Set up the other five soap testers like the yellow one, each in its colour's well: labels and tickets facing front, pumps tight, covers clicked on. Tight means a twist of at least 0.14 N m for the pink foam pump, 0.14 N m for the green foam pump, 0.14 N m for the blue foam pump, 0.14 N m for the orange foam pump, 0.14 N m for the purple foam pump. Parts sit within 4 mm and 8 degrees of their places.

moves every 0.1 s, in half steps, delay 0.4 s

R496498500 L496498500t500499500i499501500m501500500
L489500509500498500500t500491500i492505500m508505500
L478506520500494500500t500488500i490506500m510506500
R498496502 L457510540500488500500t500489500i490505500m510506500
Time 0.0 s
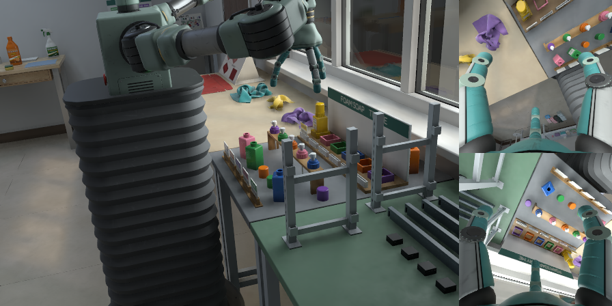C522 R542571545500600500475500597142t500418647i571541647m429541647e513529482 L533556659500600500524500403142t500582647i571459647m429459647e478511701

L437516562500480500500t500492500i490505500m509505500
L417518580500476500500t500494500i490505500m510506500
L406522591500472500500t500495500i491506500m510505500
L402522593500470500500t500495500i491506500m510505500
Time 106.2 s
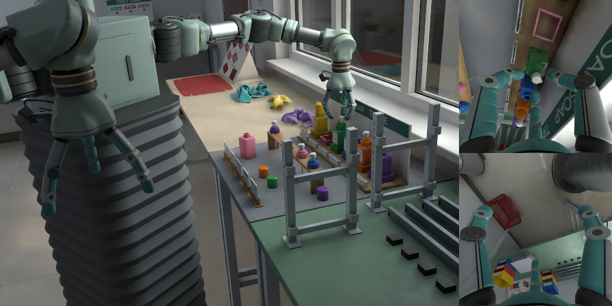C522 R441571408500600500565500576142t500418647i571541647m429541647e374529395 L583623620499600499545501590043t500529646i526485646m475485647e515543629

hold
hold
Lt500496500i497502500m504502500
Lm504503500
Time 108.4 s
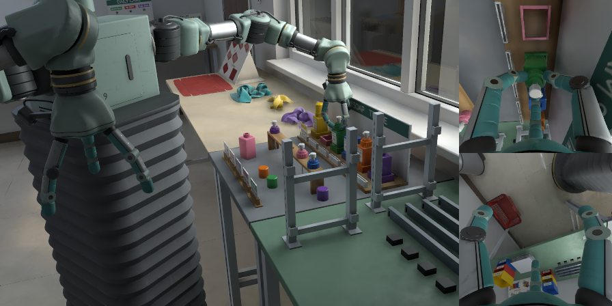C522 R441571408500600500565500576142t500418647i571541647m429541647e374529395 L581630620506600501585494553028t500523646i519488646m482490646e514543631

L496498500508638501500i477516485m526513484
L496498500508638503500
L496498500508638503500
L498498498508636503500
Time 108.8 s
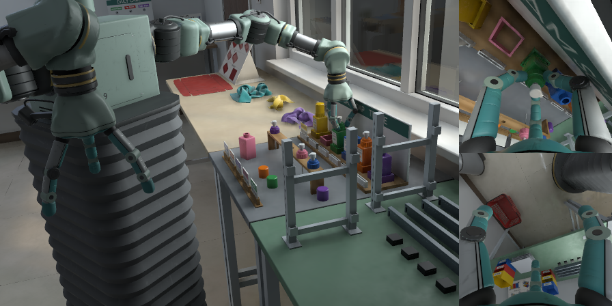C522 R441571408500600500565500576142t500418647i571541647m429541647e374529395 L582630620506600501599494484028t500523646i519488646m482490646e514544631

L498498498508636501500
L498496498508638501500
L496496500508638501500
L496498500508638501500
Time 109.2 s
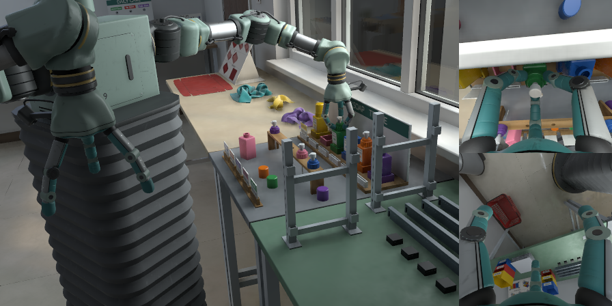C522 R441571408500600500565500576142t500418647i571541647m429541647e374529395 L581630620505600501546499411028t500522646i520488646m483489646e514544631

L498498500506636503500i478520484m528509484
L504498500503622508500i480523485m527505486
L508498501499602512500i482526485m527501487
Re504500502 L508496499499564510500t500481490i483529485m522496491e531502465
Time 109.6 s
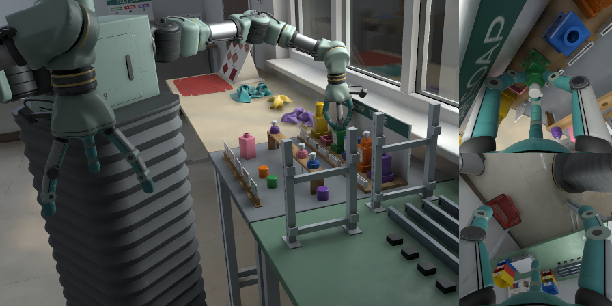C522 R441571408500600500565500576142t500418647i571541647m429541647e374529395 L581630620506600502477503403028t500522646i518485646m481492646e514544631

L504496498499534506500i483533483m519492493
L501496494t500482491i486532485m516491495
Lt500480490i486534484m517491494
Li487535484m516492495
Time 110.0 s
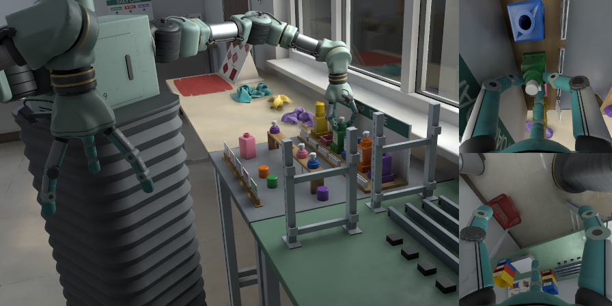C522 R441571408500600500565500576142t500418647i571541647m429541647e374529395 L582630620503600500417502444023t500521645i515479645m487501642e515545629

L499496494500500500500t500484492i488528488m511497496
L499494494t500494498i495507497m504499499
L497488494t500501500i500499500m499503499
L497466494t500501499i502499500m498502499
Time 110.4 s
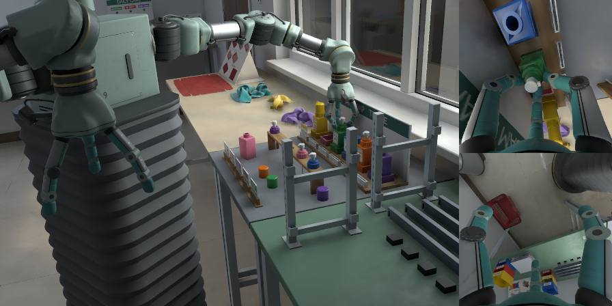C522 R441571408500600500565500576142t500418647i571541647m429541647e374529395 L582630621500600500410500456020t500521645i514481645m490498642e517544627

L495438494t500502499i504499500m498501499
L482402498t500503499i504499500m498500499
L462384505500496500500t500504501i506502501m490493502e454488550
L433396512500482500500t500504501i506504501m489491503e434502566
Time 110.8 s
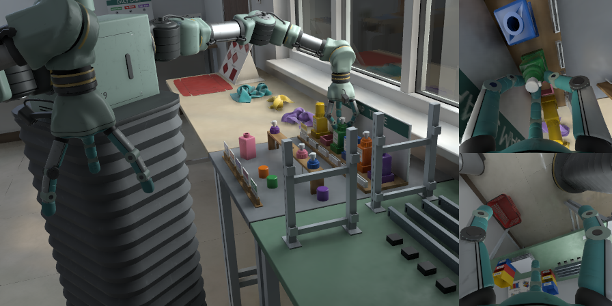C522 R441571408500600500565500576142t500418647i571541647m429541647e374529395 L583630621500600500410500456024t500523646i514480645m489495643e517544627

Re506506499 L407424516500462500500t500503501i506505501m490492503e418516571
L387458518500428500500i504504501m494495503e406522575
L377480515500398502500m497497502e401528567
L371502515500376502500
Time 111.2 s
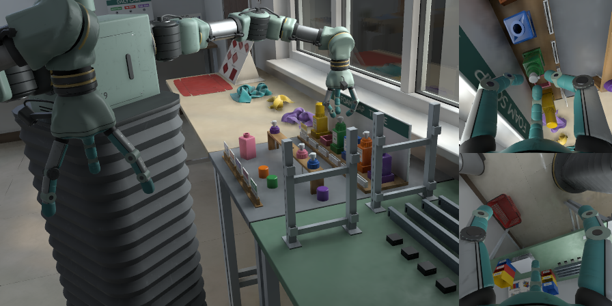C522 R441571408500600500565500576142t500418647i571541647m429541647e374529395 L581617620500600500410500456031t500526645i519479645m485495643e512541632

L371512515500364502500i501501500
L371520517500360500500e390550546
L373526517498358500500e389560536
L373530517498358500500e388570526
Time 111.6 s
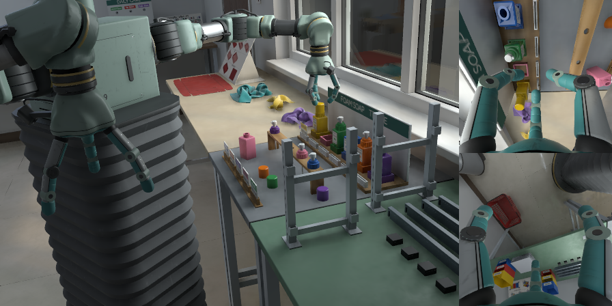C522 R441571408500600500565500576142t500418647i571541647m429541647e374530395 L563607623501600500431500428042t500529646i525485646m475487646e496545645

L373532517498360502500e387570516
L373532515500360502500e382570508
L373532515500360502500e380556503
L377532515500364500500e380522503
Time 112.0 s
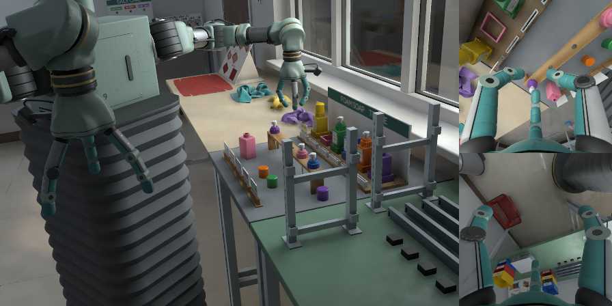C522 R441571408500600500565500576142t500418647i571541647m429541647e374530395 L539611626501600500517500401042t500529646i526486646m475486647e471556655

L387530514500374500500e386492504
L409526512500400500500e410474504
L436520508500428500500e438472503
L464514505498460502500e468480503
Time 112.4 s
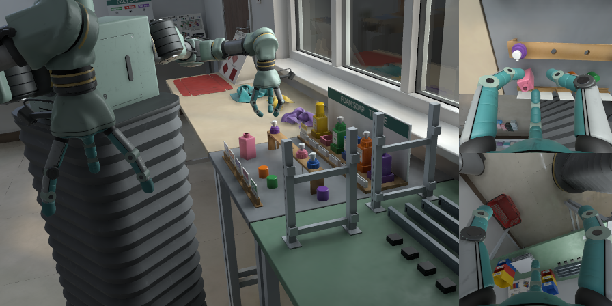C522 R441571408500600500565500576142t500418647i571541647m429541647e374530395 L520616628500600500579500438042t500529646i526486646m475486647e455565656

L486508503e492484503
L496504502e500484504
L498502502500500500500e504484504
Le500486504
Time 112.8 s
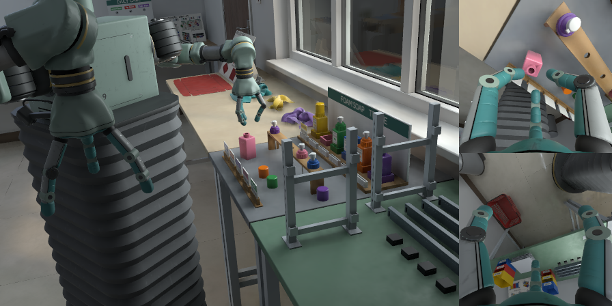C522 R441571408500600500565500576142t500418647i571541647m429541647e374530395 L503622630500600500600500498042t500529646i526486646m475486647e438563656

hold
L498498500
hold
hold
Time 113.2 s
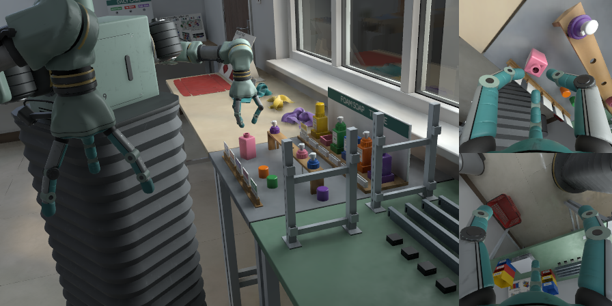C522 R441571408500600500565500576142t500418647i571541647m429541647e374530395 L501623630499600500600501506042t500529646i526486646m475486647e436559657

hold
hold
L500500500
hold
hold
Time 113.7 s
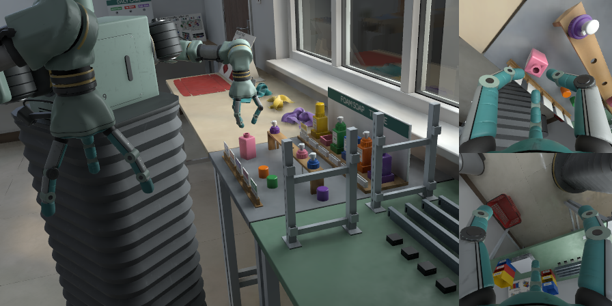C522 R441571408500600500565500576142t500418647i571541647m429541647e374530395 L501623630500600500600500506042t500529646i526486646m475486647e436559657

hold
L500512502500496498500t500497500i497502500m504502500e504500500
L500528502500494498500t500496500i496502500e506494501
L500542502i496502500e510496501
L500544500500496500500t500495499i493504498m507504498e514492503
L498538500t500499500i499500500m501500500e516496501
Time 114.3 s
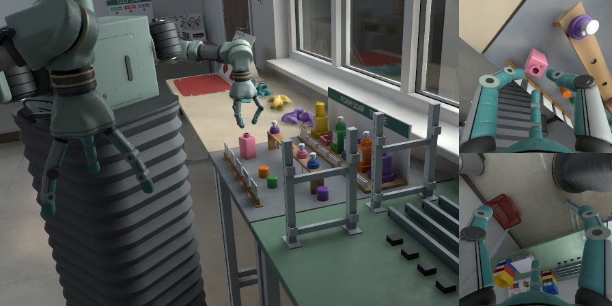C522 R441571408500600500565500576142t500418647i571541647m429541647e374530395 L501623630500600500600500506042t500529646i526486646m475486647e437559657

L498528500t500495498i493504497m507504497e512496501
L498516500t500501501i502499501m498498501e506498501
hold
hold
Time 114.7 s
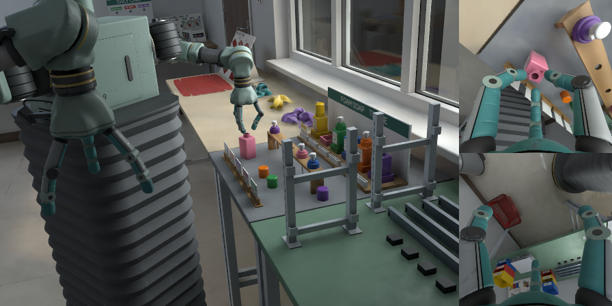C522 R441571408500600500565500576142t500418647i571541647m429541647e374530395 L502630630500600500600500509032t500525646i521488646m479488646e438558657

hold
Lm499500500
Lt500496500i497502500m504503500
Lt500495500i496502500
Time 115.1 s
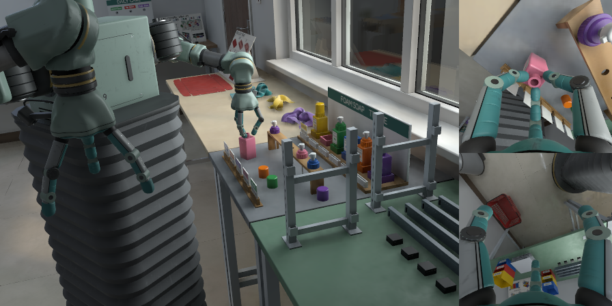C522 R441571408500600500565500576142t500418647i571541647m429541647e374530395 L502634630500600500600500509029t500523646i519489646m481489646e439558658

Lt500495500i496502500m505503500
Lt500495500i496502500m505503500
Lt500495500i496502500m505503500
Lt500495500i499500500m500500499
Lt500499500i499501500m502501499
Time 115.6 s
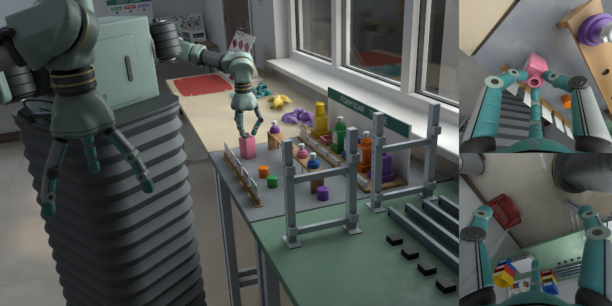C522 R441571408500600500565500576142t500418647i571541647m429541647e374530395 L502634630500600500600500509026t500521647i519489647m482490647e439558658

Lt500495497i492504496m509505495
Lt500491495i486508493m516509492
Lt500487493i482510490m519511489
L498492502t500488494m518510490
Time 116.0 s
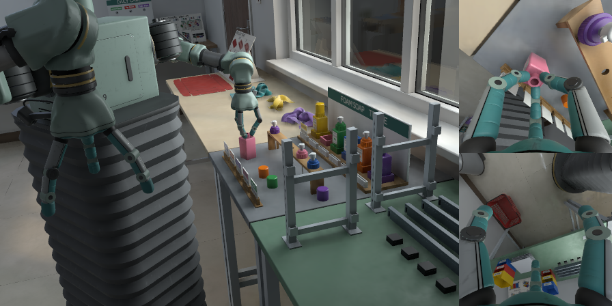C522 R441571408500600500565500576142t500418647i571541647m429541647e374530395 L502634630500600500600500509019t500516647i517490647m484491648e439558658

L498470502i484508491e507466505
L496442500e509426511
L498412500e509406511
L500396498500498500500
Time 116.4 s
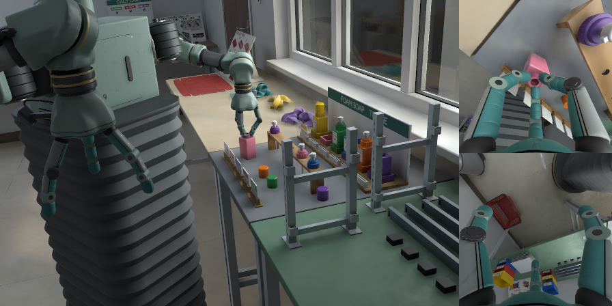C522 R441571408500600500565500576142t500418647i571541647m429541647e374530395 L502634630500600500600500509016t500515646i515492646m486492647e439558658

L512386501500492500500
L528386504500484500500
L557394509500474500500
L583406511500462500500e572472500
